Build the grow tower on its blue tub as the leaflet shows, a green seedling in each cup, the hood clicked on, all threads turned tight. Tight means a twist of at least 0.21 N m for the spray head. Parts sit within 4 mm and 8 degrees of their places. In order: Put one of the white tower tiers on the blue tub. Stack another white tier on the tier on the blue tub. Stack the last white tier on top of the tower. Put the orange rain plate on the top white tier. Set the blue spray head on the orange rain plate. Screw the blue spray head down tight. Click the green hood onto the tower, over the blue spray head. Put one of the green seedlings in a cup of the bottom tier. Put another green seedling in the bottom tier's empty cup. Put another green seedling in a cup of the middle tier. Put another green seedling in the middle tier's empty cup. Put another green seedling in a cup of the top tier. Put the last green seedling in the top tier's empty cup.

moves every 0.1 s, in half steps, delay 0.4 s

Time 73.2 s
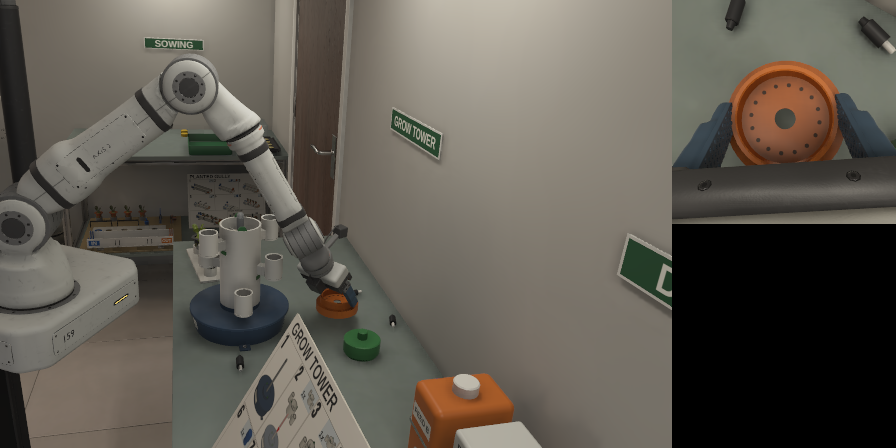C521 R512661553538581545576500435078e436537518

R469416485500540500500
R463416485500540500500
R458416487498540499500
R453418488499542497500
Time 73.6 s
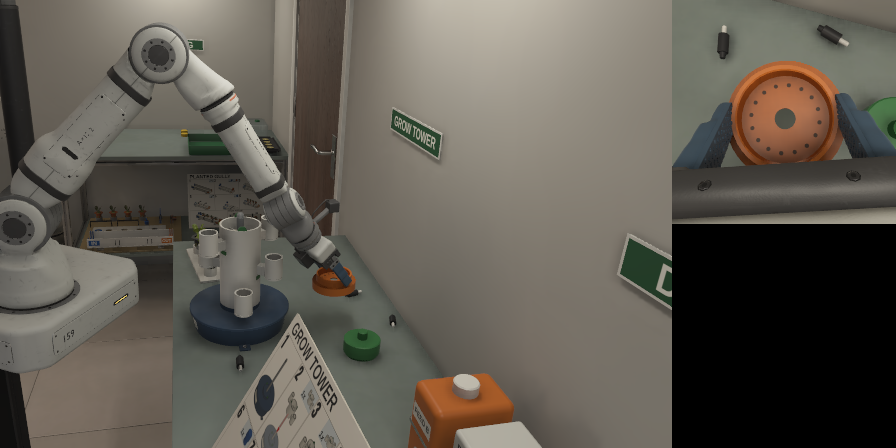C521 R509645549551579534556500417078e422525518

R446420492499542497500
R439420493499540497500
R434418494499540497500
R425420497500540500500
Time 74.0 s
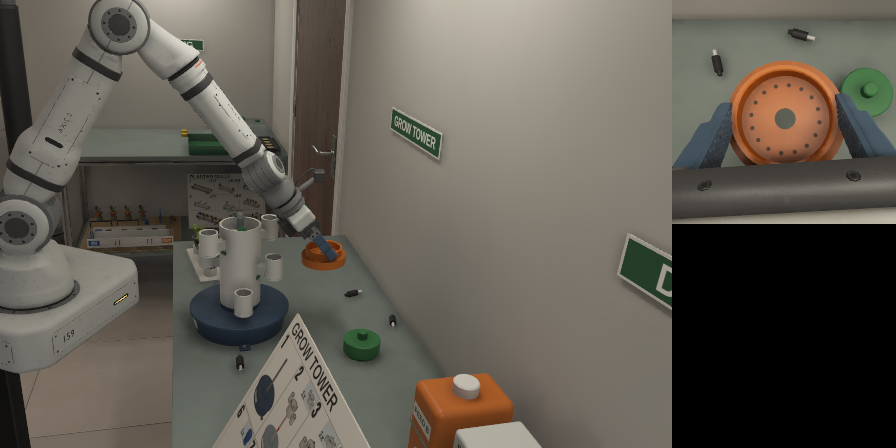C521 R502628546559579519531499405078e405514519

R415424500501542503500
R406436503502540505500
R399452503504540508500
R401480504504538508500
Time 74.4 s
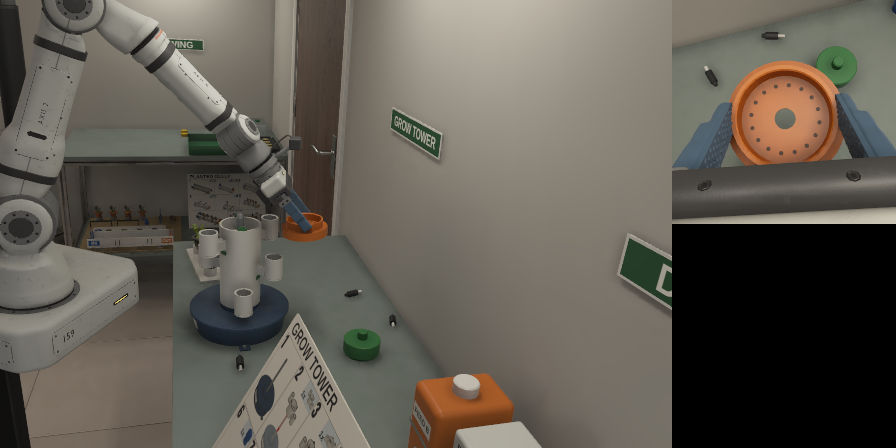C521 R490611545563577500503498400078e386507517

R409504504502534507500
R433516504501526504500
R455518501501518503500
hold
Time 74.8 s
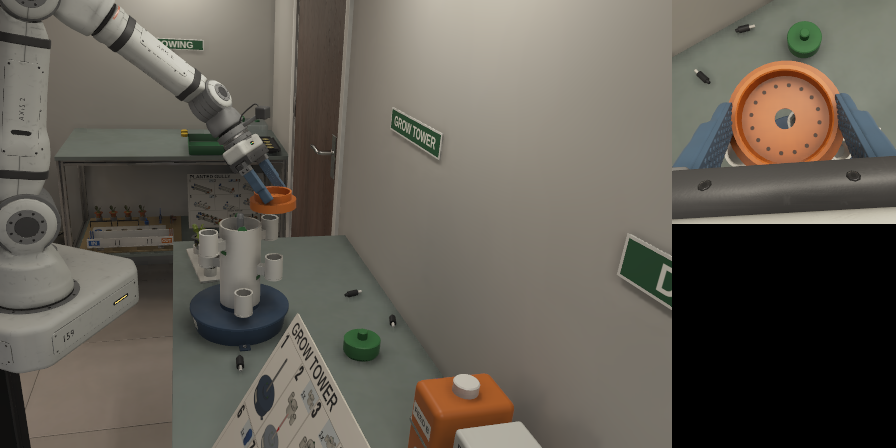C521 R472598545559579484475500403078e370503512

R494504500
hold
hold
R502512501
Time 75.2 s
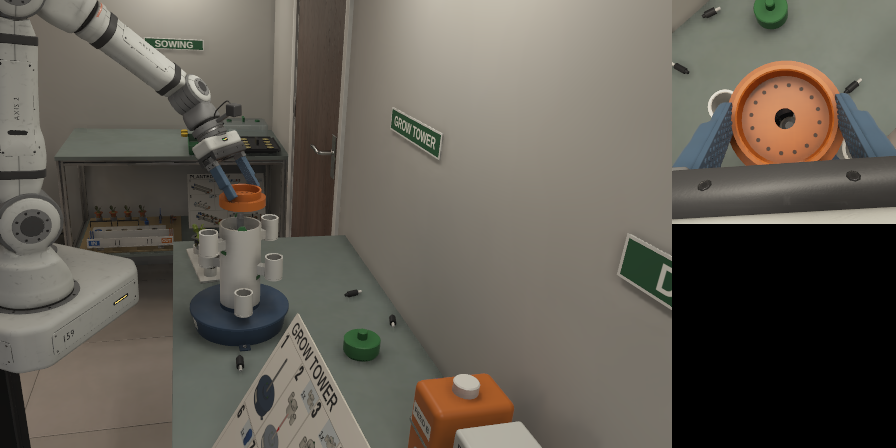C521 R457600545553581474456500410078e365503510

R503526499502500501500
R503536499
R503538499
R500536500
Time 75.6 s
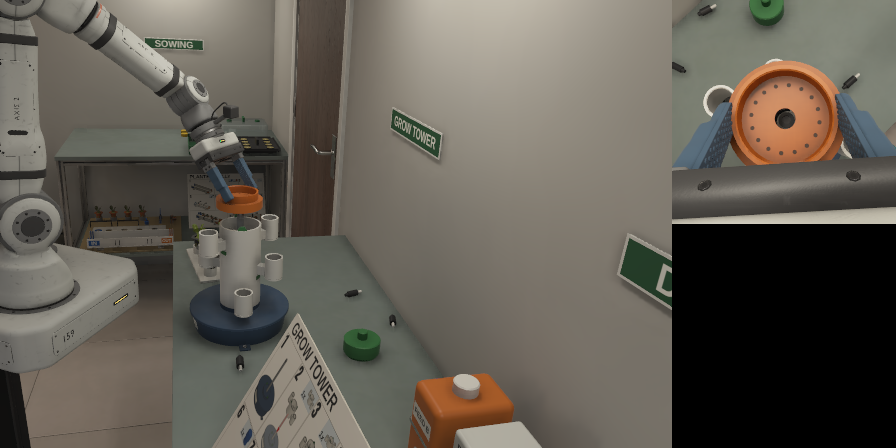C521 R456600545552581474456500410078e365503510

R500532500
R500524500
R500520500
hold
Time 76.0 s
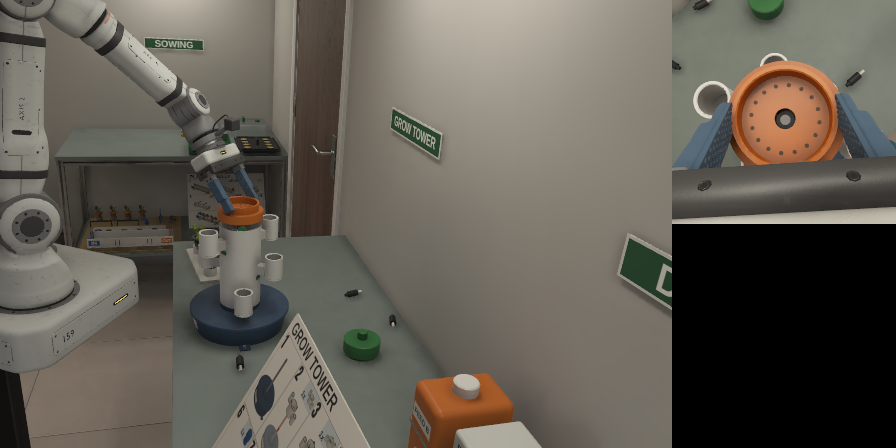C521 R457608545552581474455500411078e368503513

hold
R502500501500500500500
hold
hold
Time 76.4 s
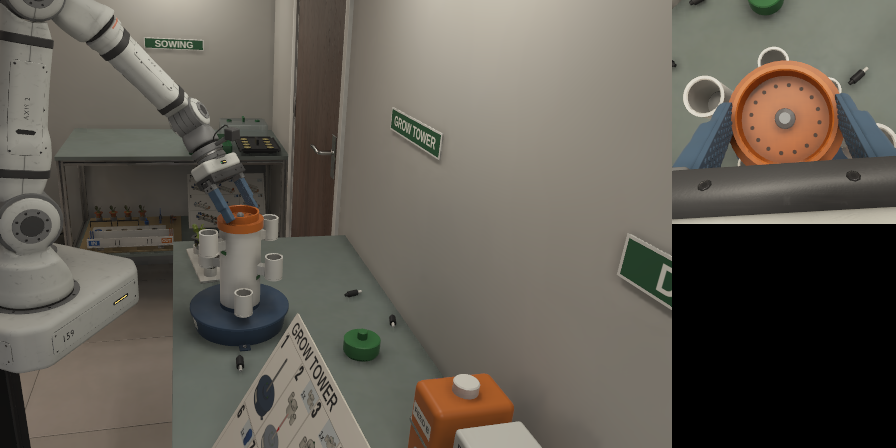C521 R457612545552581474455501410078e371504515

hold
R500500500
hold
hold
hold
R500500500500500500514
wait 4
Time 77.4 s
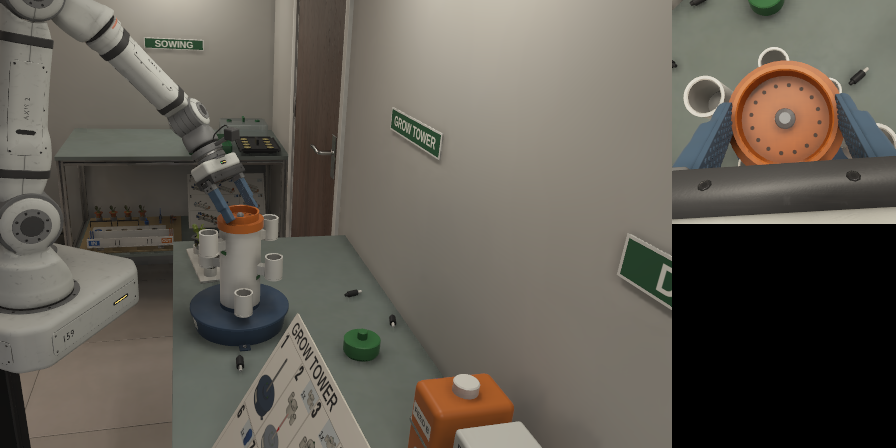C521 R457612545553581474455501410078e371504515

R496492501
R490480505
R494466500504508501500
R506458489508518503500
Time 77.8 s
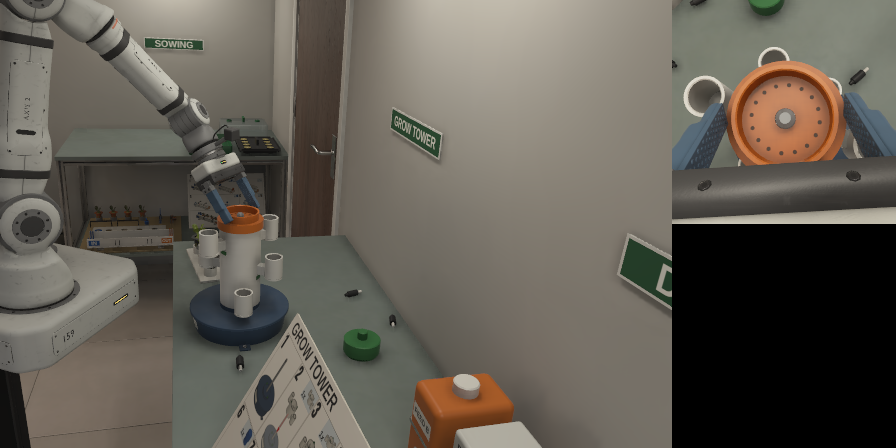C521 R457612545553581474455501410092e371504515

R526468473510528501500
R540486463513532500500
R551504458515536501500
R555512458516536502497
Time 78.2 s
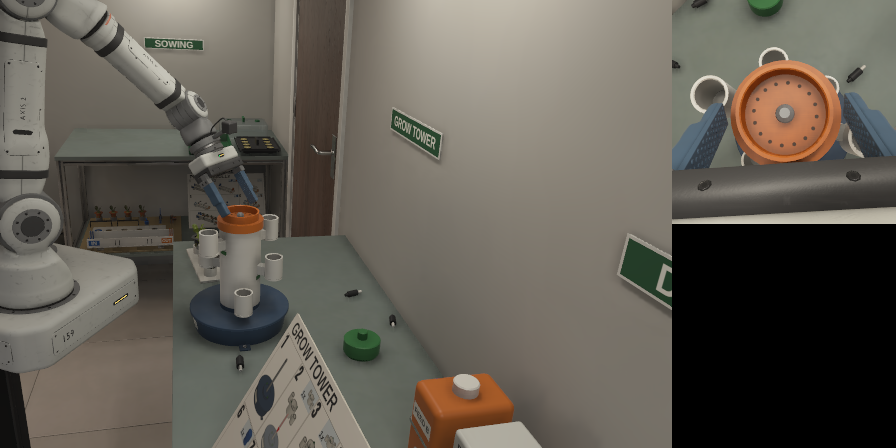C521 R456607545551582474452502412092e369503513

R554518460516536502500
R554522462516536502500
R554524462517538500497
R556526462515536499493
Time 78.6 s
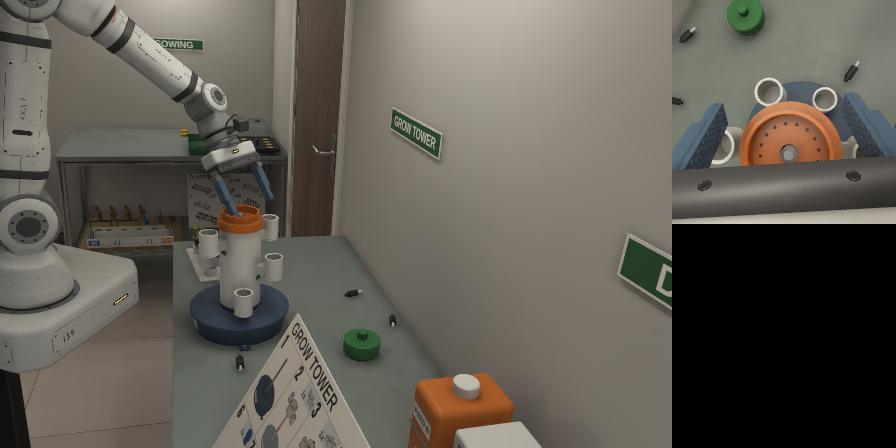C521 R464605538544585471434509426092e371504513

R555526464515536499500
R557528465517536500497
R557530465517536500500
R557532465517536500497
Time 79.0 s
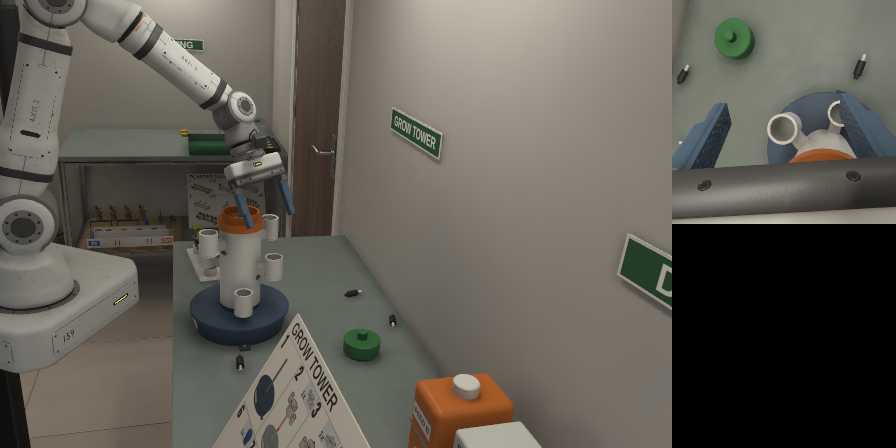C521 R475609530536589471417516447082e381505516

R554532466515536499500
R556532467516536497497
R557532465518536498500
R557534465518536498496
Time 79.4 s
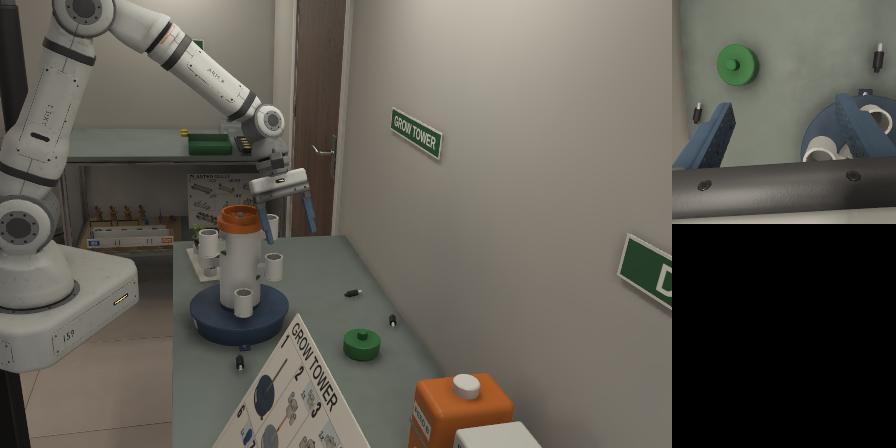C521 R486615523528592473406520471076e394509517

R556534467518536498500
R558534467516536497497
R558534467516536497500
R559534465516536497497
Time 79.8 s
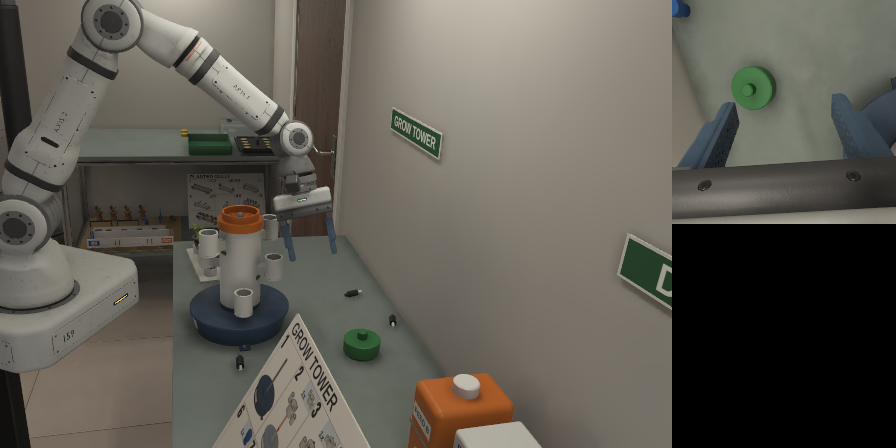C521 R498622516523595478403523498069e406514516

R558534467517536495500
R558534467517536495497
R556534467517536495500
R559534465517536495500
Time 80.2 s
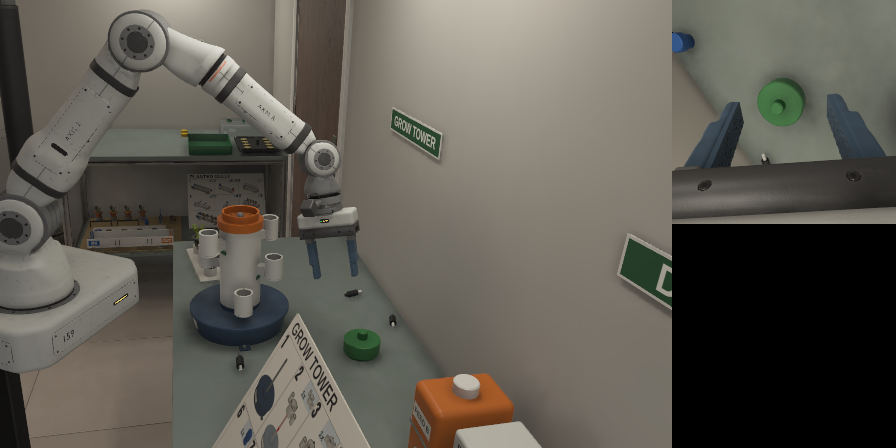C521 R509629510519597483406523526063e418521513

R558534467517536495500
R558534467517536493500
R558536467517536493500
R559534465517536493500
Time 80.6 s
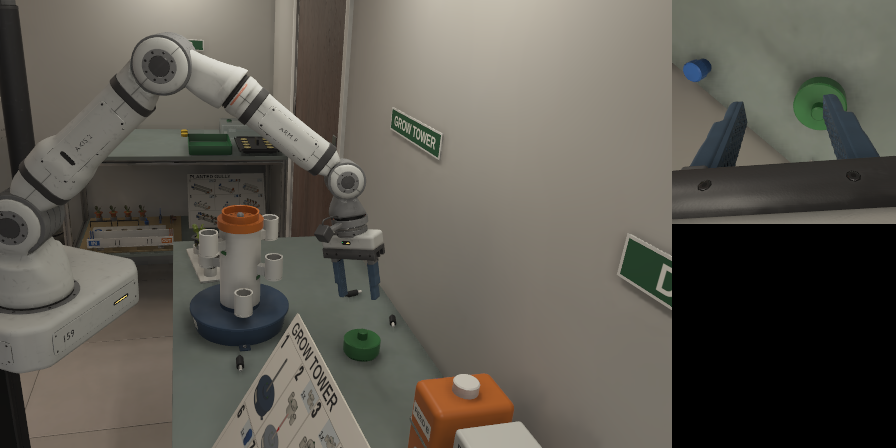C521 R521636503518598490417521551060e429530508

R559534465517536495500
R559534465517536495500
R558534467517536493500
R558534467515536493500
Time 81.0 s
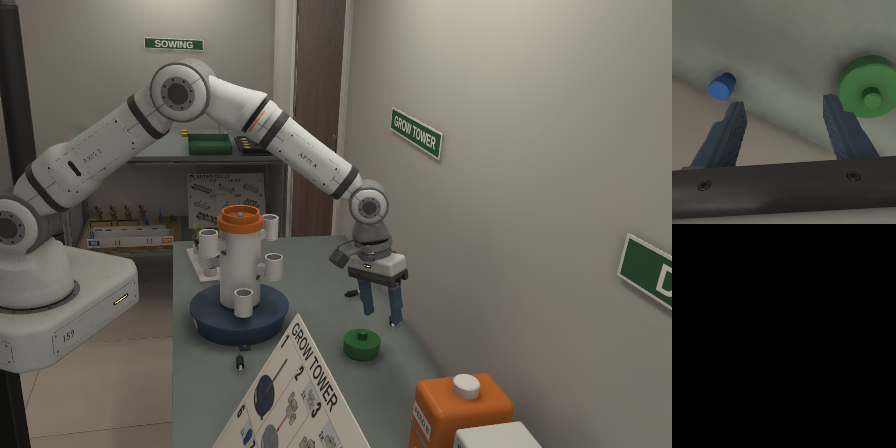C521 R533643496520598497433516572060e438540503

R556532469515534493500
R551530469515532495500
R541524474513526494500
R529516483508518494500
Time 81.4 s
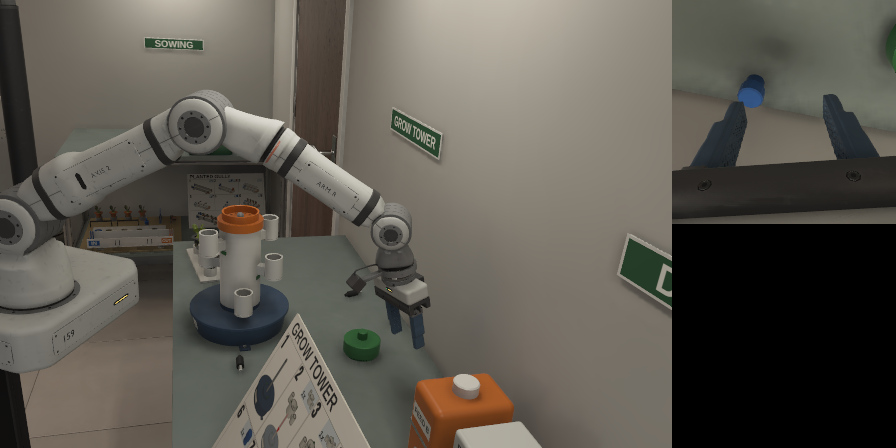C521 R545650489523597503454509588060e446552498

R516508491505512498500
hold
hold
hold
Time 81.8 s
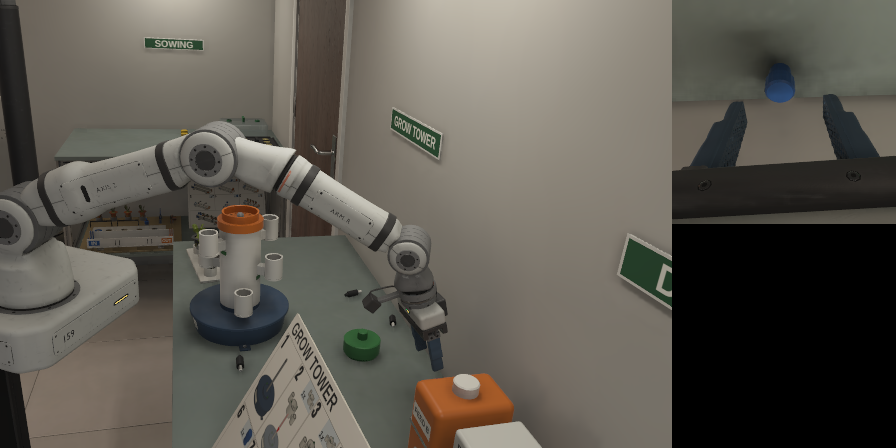C521 R554656484527596506473501596060e452564493

hold
R502500501500498500488
R506512502
R509526503500500500500
R515548505
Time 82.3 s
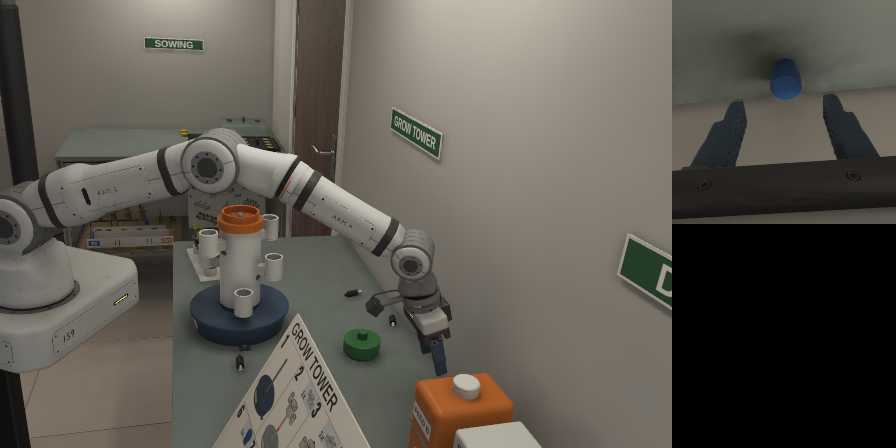C521 R556657483528596507477500597060e453567492

R521560507
R519564507
R517554506
R514538503
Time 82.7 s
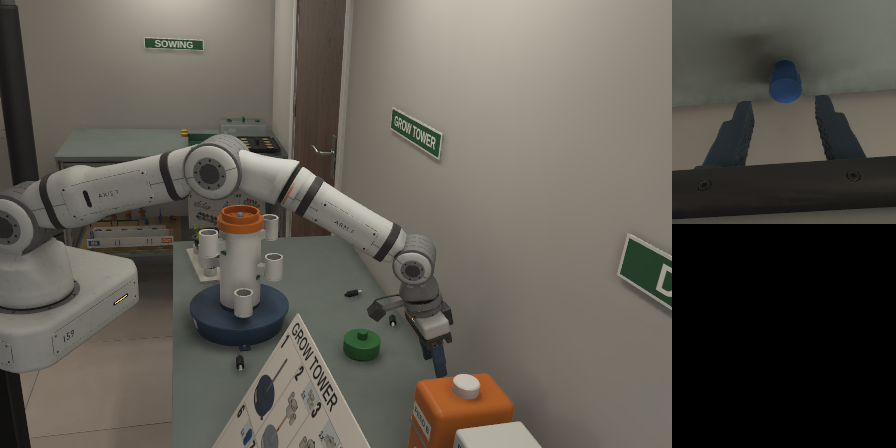C521 R557660483528596507476500597048e454570492

R509526503
R504514501
hold
hold
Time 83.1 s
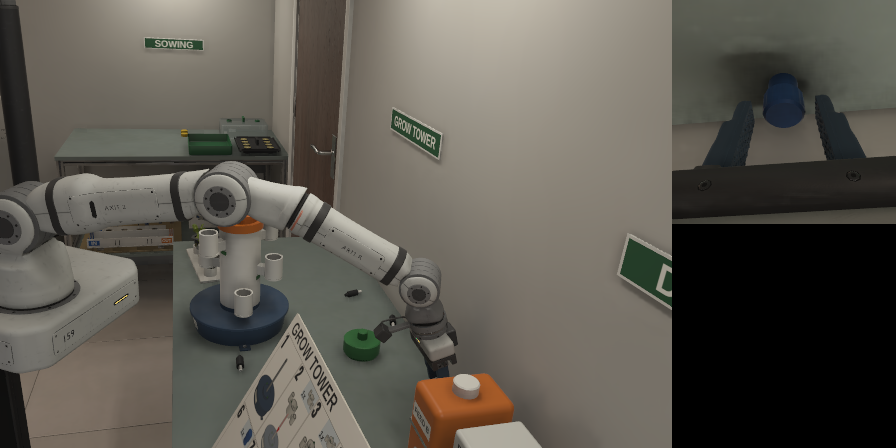C521 R561672485528596507476500597048e458581493

hold
hold
R500500500500500500478
hold
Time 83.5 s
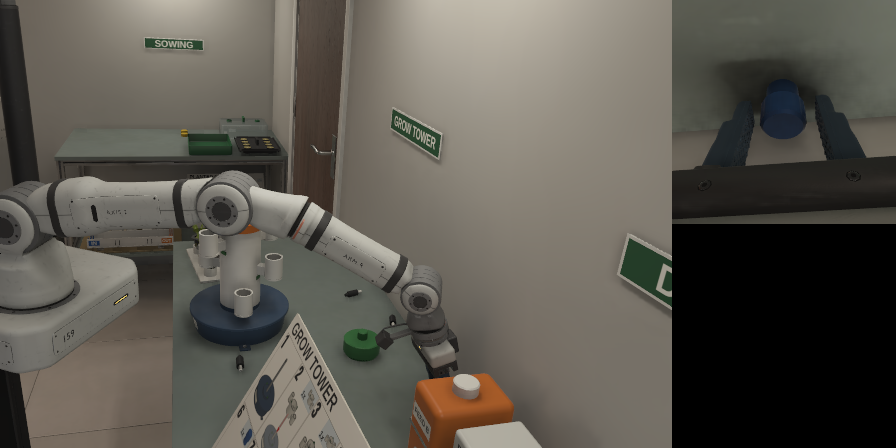C521 R562674485528596507476500597048e459586493

hold
R500498500
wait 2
R500490500500500500493
R500472500
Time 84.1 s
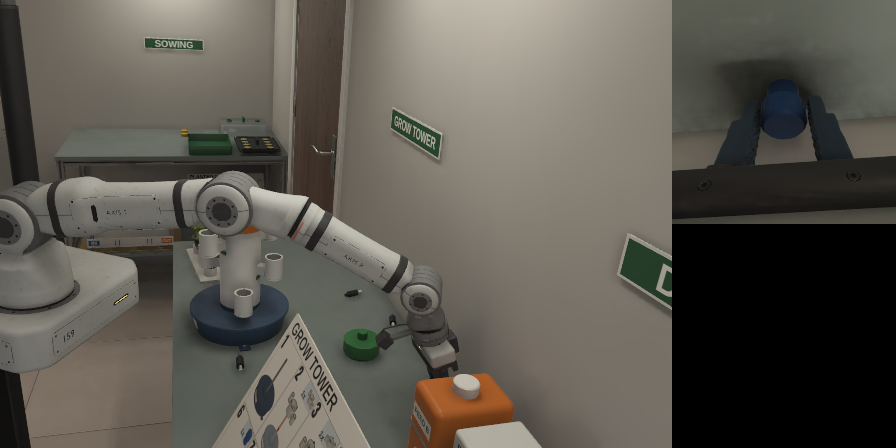C521 R562675485528596507476500597032e459586493

R492452506500498500504
R478434515500494500500
R456426529500490500500
R436426539500486500500
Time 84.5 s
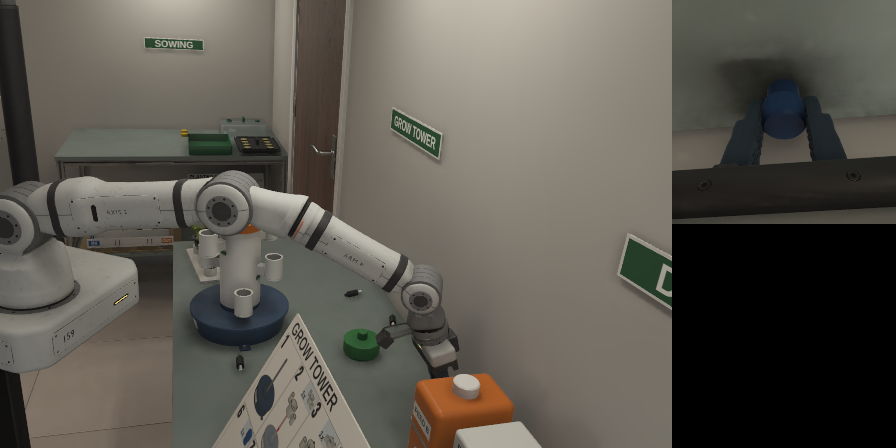C521 R562673485528596507476500597030e459586493

R422430547499484502500
R419430550499484502500
R419432550499484502500
R417432549502484501500
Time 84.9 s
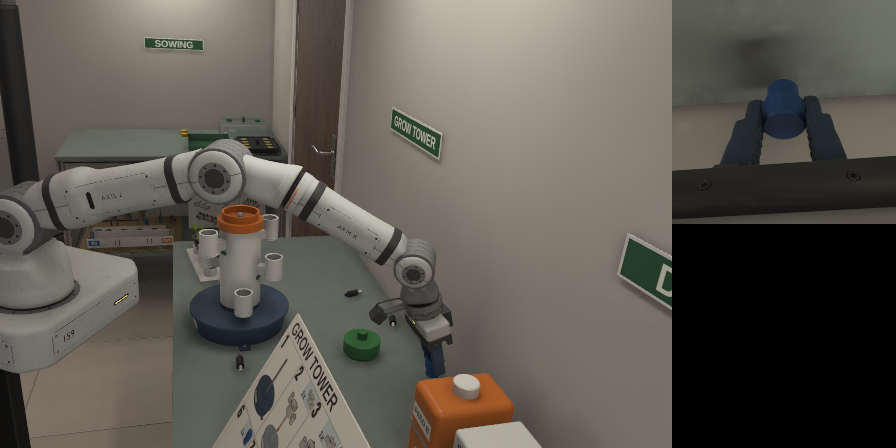C521 R558663488528596508473500596031e455572494

R416434551502484501500
R417434549499484502500
R417434549499482502500
R417434549499482502500
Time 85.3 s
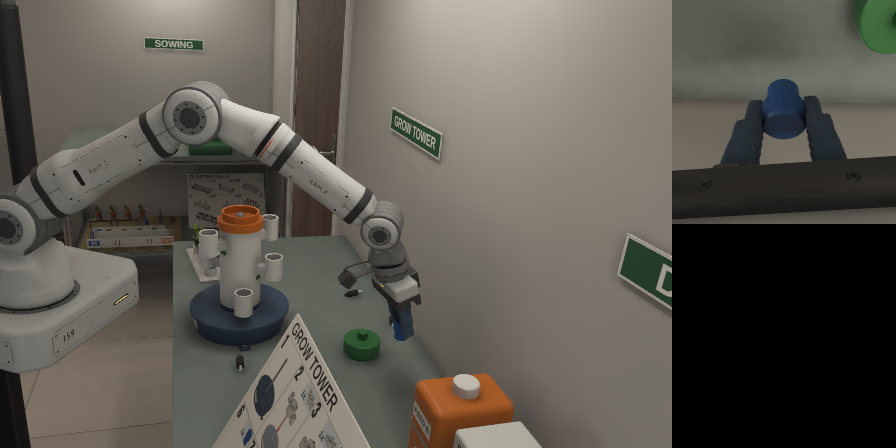C521 R540647498527596511461501592031e444548499

R415434549502484501500
R414436551502484501500
R414436551499484502500
R415438549499482502500
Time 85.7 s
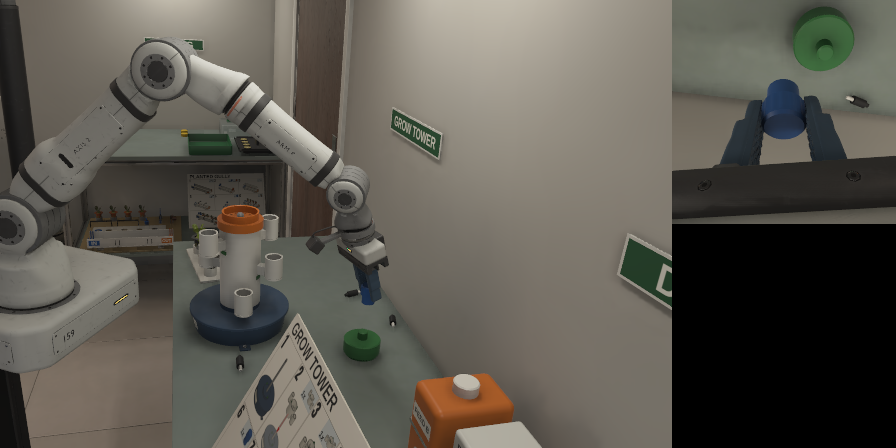C521 R526636507526596513452501588031e431531503

R413438548499482502500
R413440548502482501500
R410442551502484501500
R410446551500482500500
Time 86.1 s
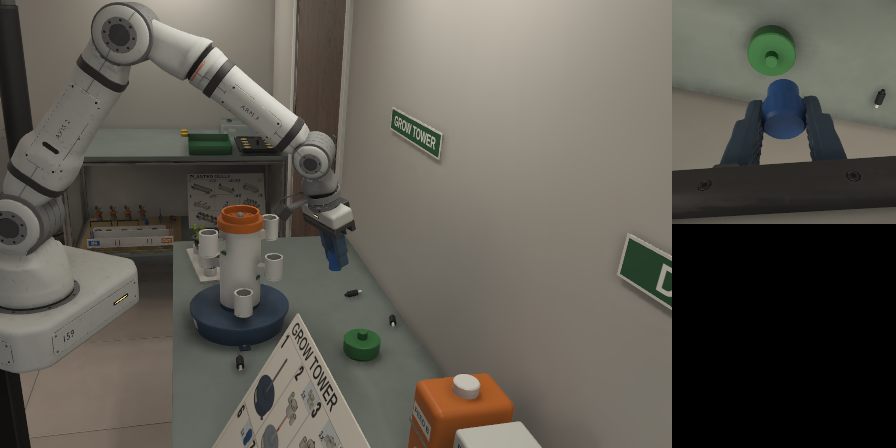C521 R506621518524596516442501581031e414518507

R407450552499482502500
R406458552499482502500
R406470552502482501500
R409486549502482501500
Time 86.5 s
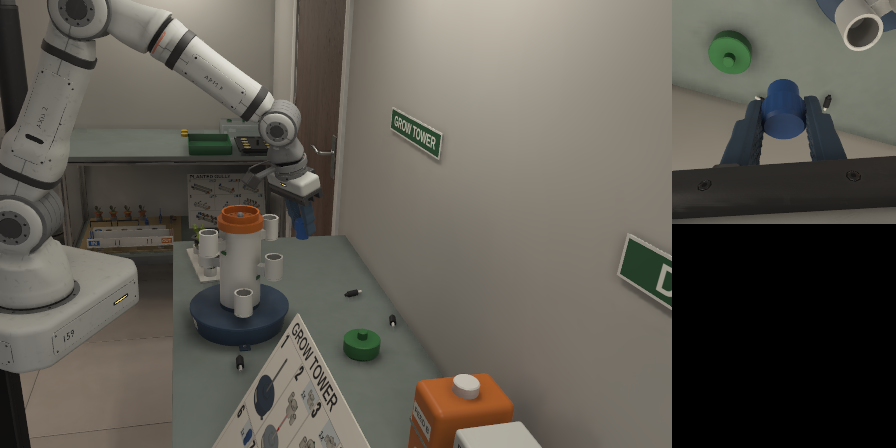C521 R489609528522596520433500574031e397509509

R424500541500486500500
R445506530499490502500
R468506518499494502500
hold
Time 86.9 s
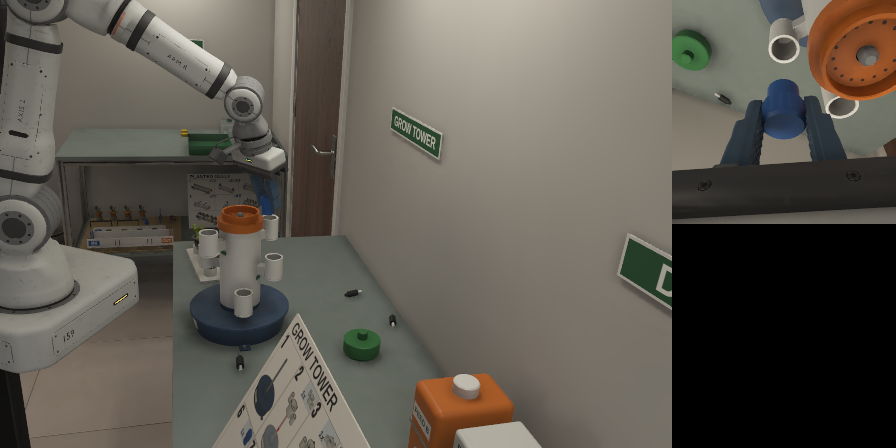C521 R470602538519596522424501565031e378504510

hold
hold
hold
R491506507
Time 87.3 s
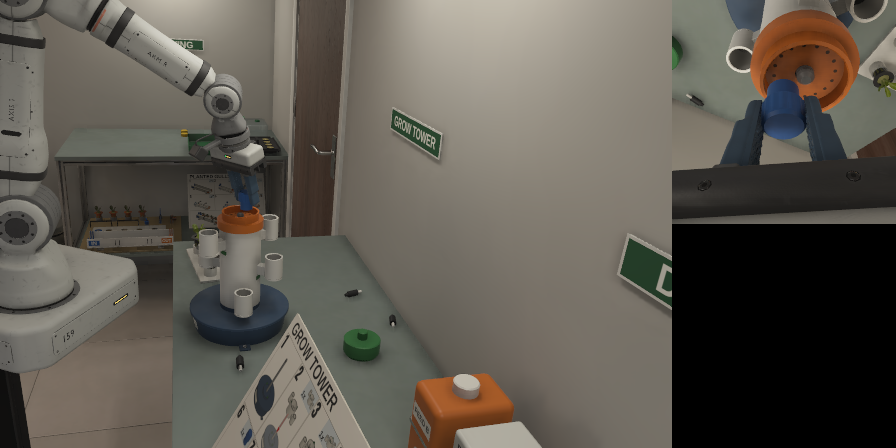C521 R459603544517596523420500560031e370503509

R484512516
R483518519
R486520514
R494520506
R497516503
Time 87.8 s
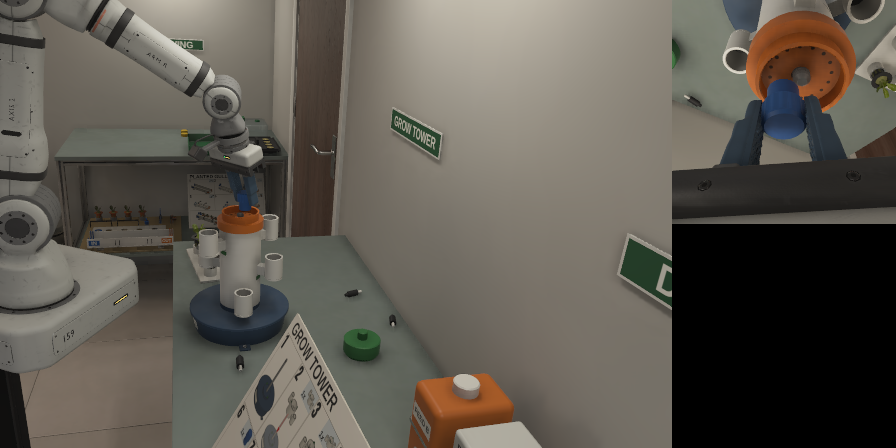C521 R459604545517596523420500560031e370503509

R499510502
hold
hold
R502506501500516500500
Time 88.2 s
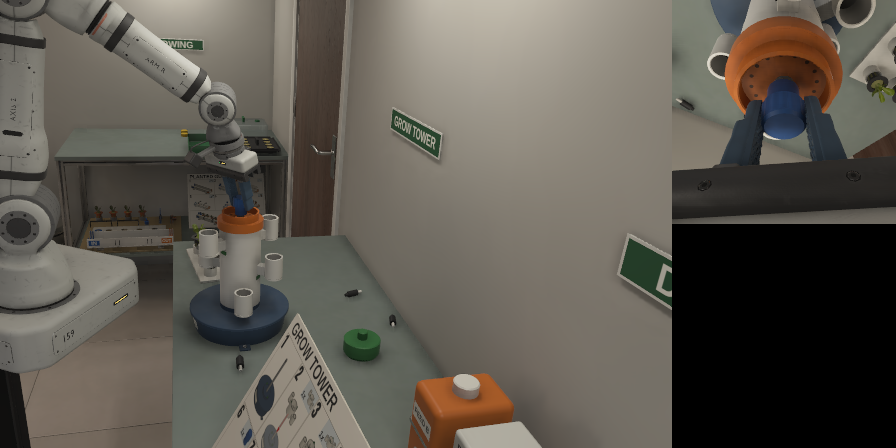C521 R456607547517596523420500560031e370503509

R503506499500532500500
R503506499500540500500
R502506501500542500500
R502506501500542500500
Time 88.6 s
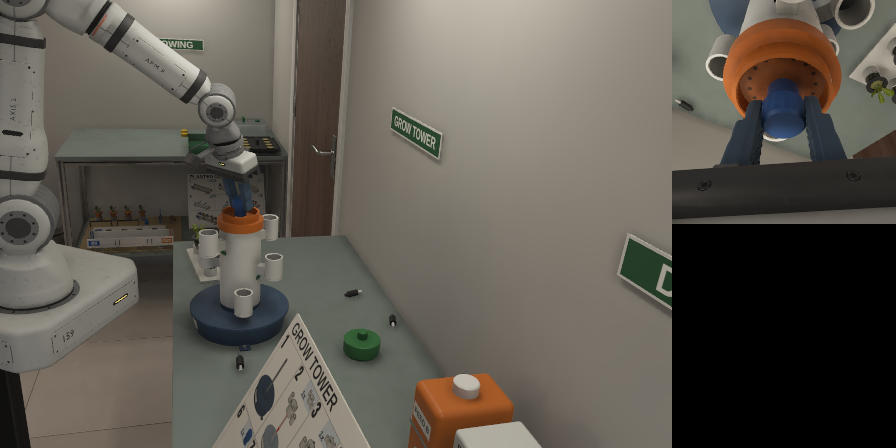C521 R456608547517596523420500560030e370503509

R502506501502542501500
R502504501502542501500
R502504501500542500500
R502504501500542500500
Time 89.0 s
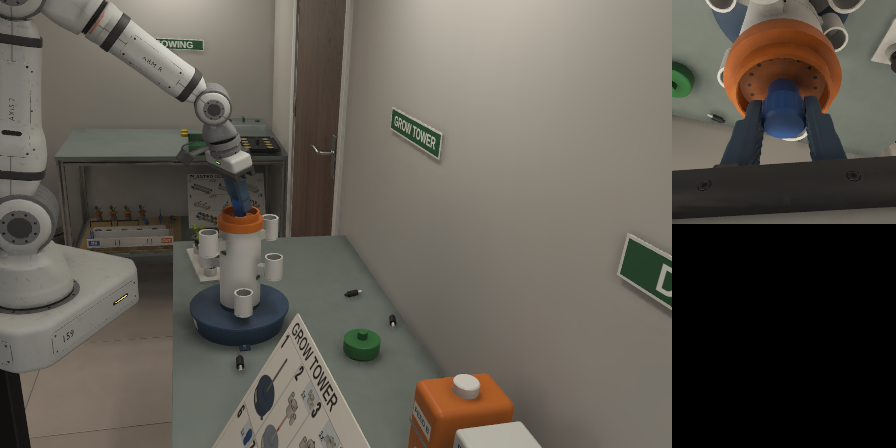C521 R456608547523596517439500579030e369503509

R502504501502542501500
R502504501502542501500
R502504501500542500500
R502504501500542500500
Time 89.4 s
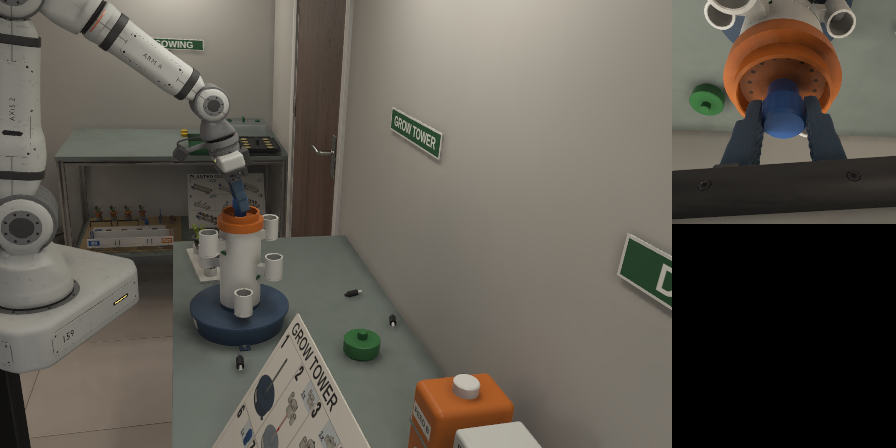C521 R457608546527596510464500593030e368503509

R501504503502542501500
R501504503502542501500
R501504503502542501500
R501504503502542501500
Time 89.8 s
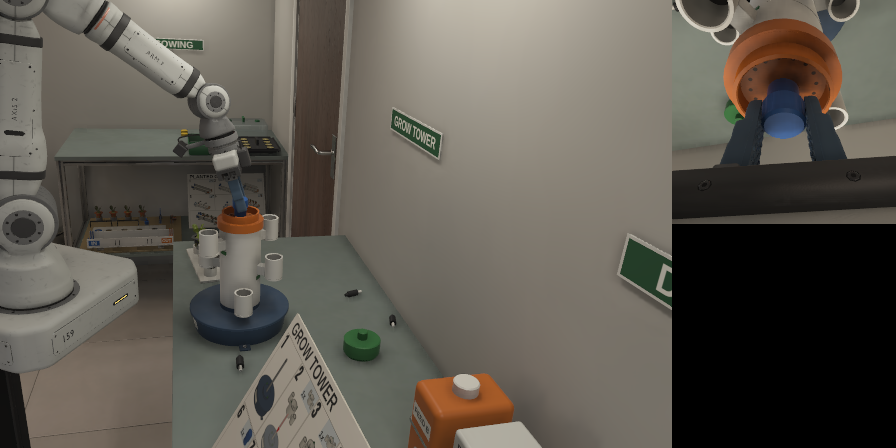C521 R457608546528596503489501599030e368503510

R501504503502542501500
R501504503503540499500
R501504503503542499500
R501504503502542501500
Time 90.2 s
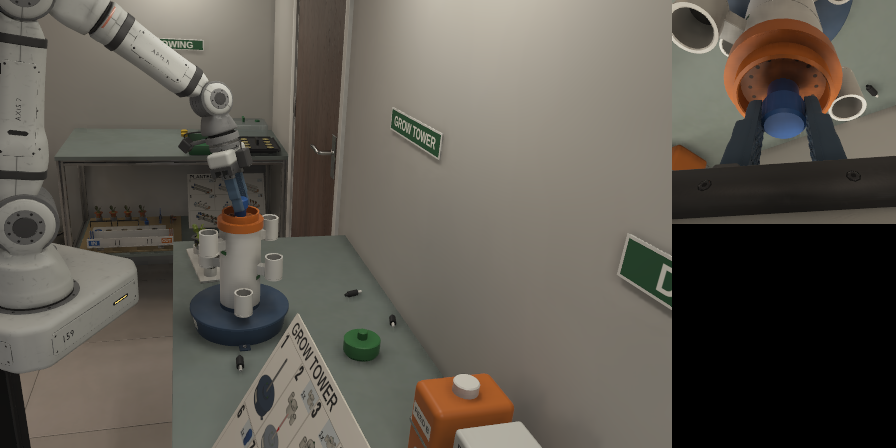C521 R457608546527596493521501598030e370503512

R501504503502542501500
R501504503503542499500
R501504504501542498500
R501504504501542498500
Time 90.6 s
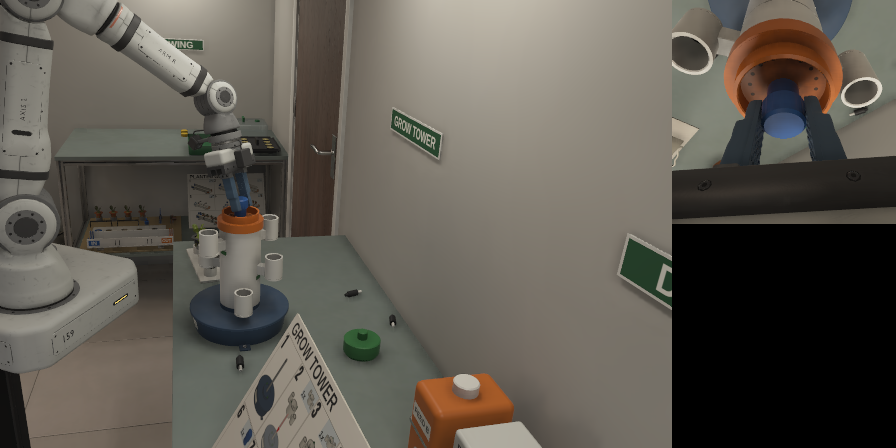C521 R456608545525596486547501588030e373504513

R501504504503542499500
R502504505503542499500
R502504505503542499500
R502504505503542499500
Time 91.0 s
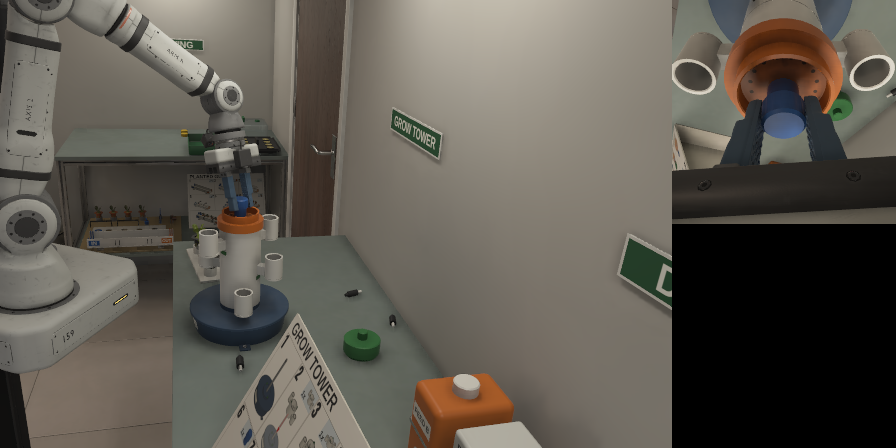C521 R456608545520596479570501571030e376504515

R502504505503542499500
R502504505503542499500
R502504505503542499500
R502504505501542498500
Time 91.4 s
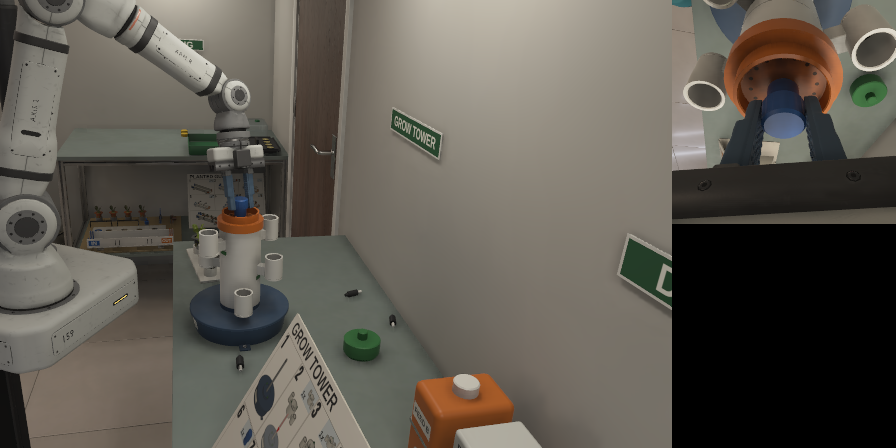C521 R456608545513596474588501548030e379505518

R502504505501542498500
R502504505503542499500
R502504505503540499500
R502504505501540498500
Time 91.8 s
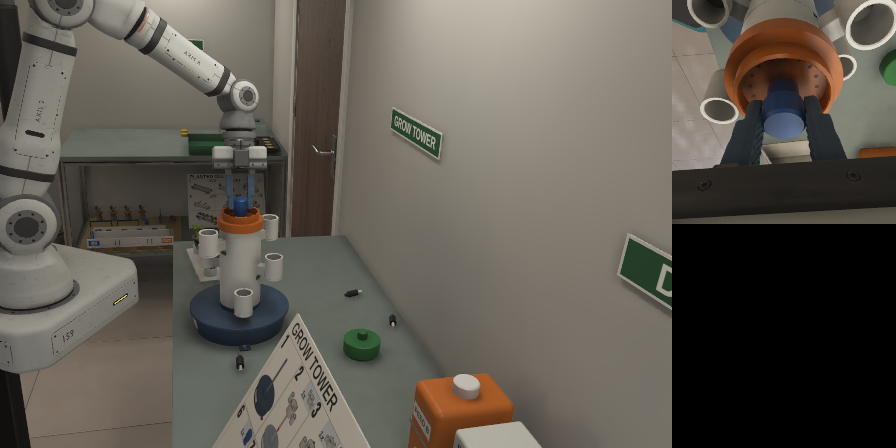C521 R456608545505596472598501521030e383506520

R504504506501542498500
R504504506501542498500
R504504506501542498500
R504504506501542498500
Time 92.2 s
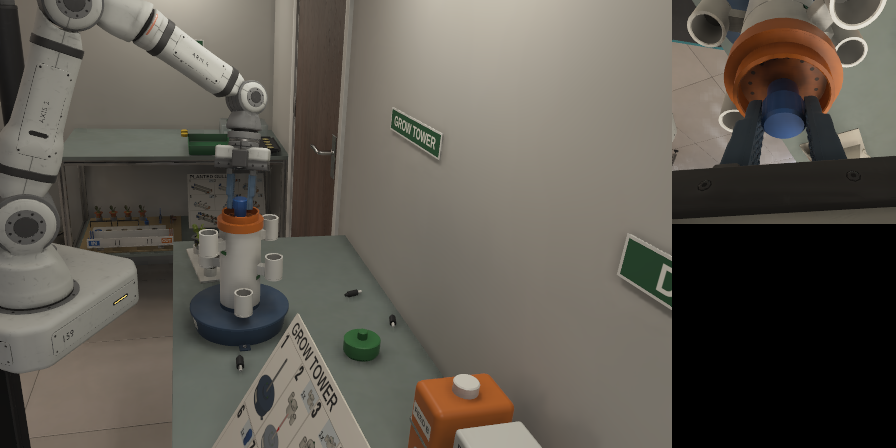C521 R455608545498596471600501497030e386507521

R504506506501542498500
R504506506501542498500
R504506506501540498500
R504506506501526498500
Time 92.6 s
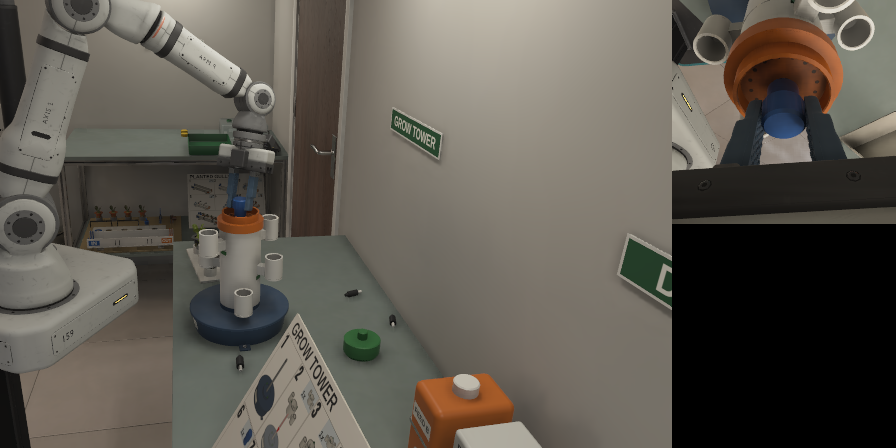C521 R455608545489596473594501465030e389508522

hold
R507504505501502498500
hold
hold
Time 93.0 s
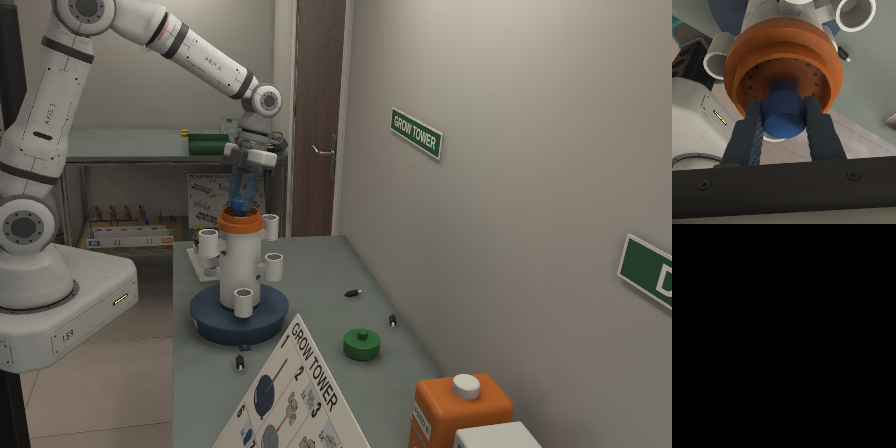C521 R454608545482596477581501441030e391509522

R507502505503496499511
R507500505502492501500
R505500504502490501500
R500498500504488501500
R498500499510488495500
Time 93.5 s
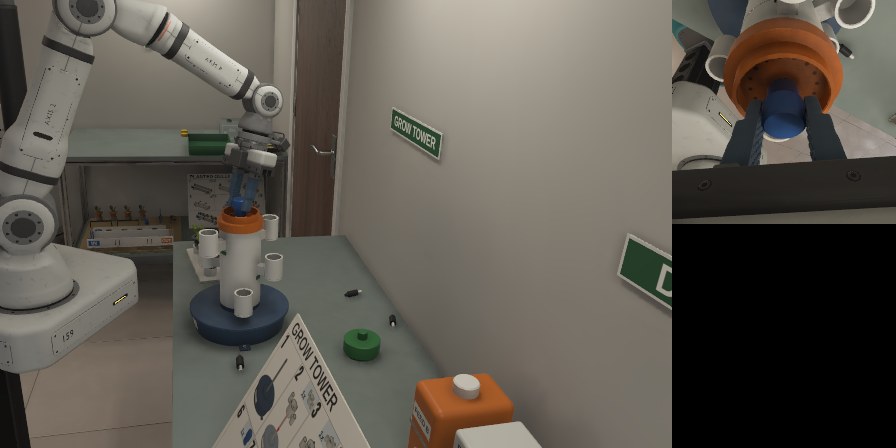C521 R454608545482596477580501440030e392509522

R500500500517490489500
R500498500522492485500
R500498500523492483500
R499498502522492485500
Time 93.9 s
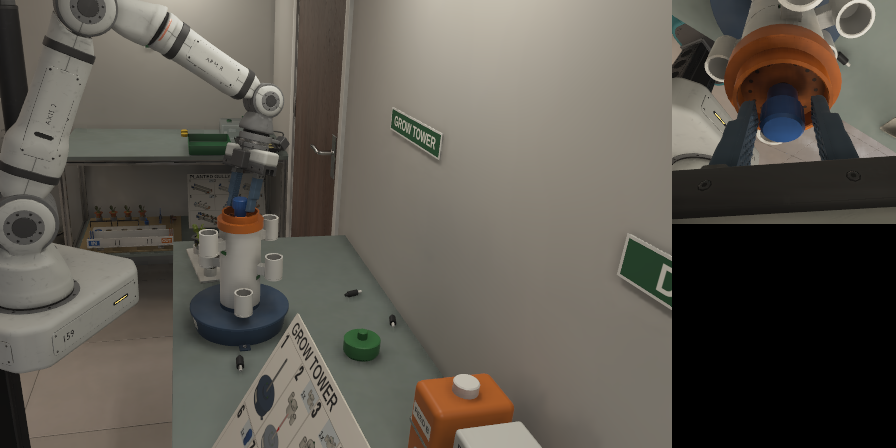C521 R455608546483596478584503446041e391509522

R499498502522484486500
R499498502515450493500
R500500500508412496500
R502500501500388500500
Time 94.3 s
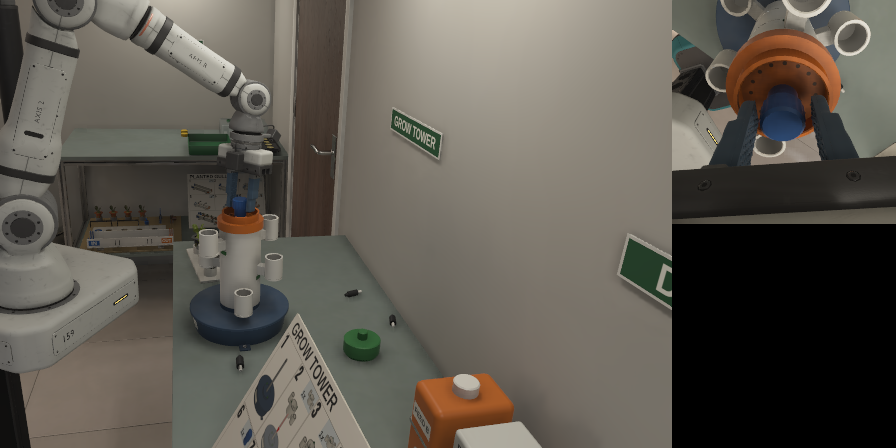C521 R455608546494599492587501451041e385506517

R500500500500382500500
R500500500500382500500
R500500500500384500500
R500500500498384499500
